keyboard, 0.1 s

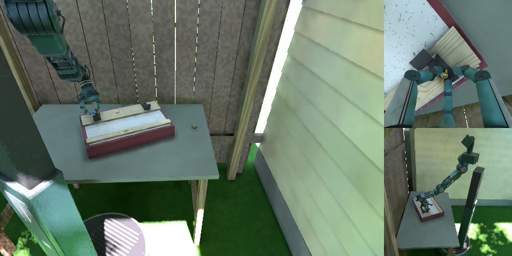R -525 704 1072, 0 100 -1, -70 0 71, 27, tips 0 -22 153, 19 11 152, -19 11 153. Base. Camera 819, 3 59 81, 100 -5 0

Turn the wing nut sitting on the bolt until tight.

> f1 w2 e10 x1
